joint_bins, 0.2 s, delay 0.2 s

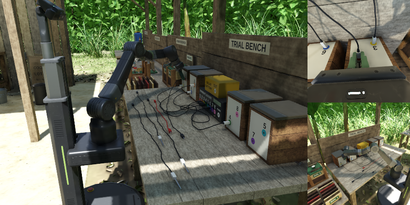R joints -48 55 37 -19 71 51, 656 469 124, 41 1 -91, -1 100 1, 12. Torso joints 325. Base. Camera 154 -1291 512, 15 94 -30, 99 -16 -3

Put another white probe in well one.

128 128 128 128 128 128 62 128 128 128 128
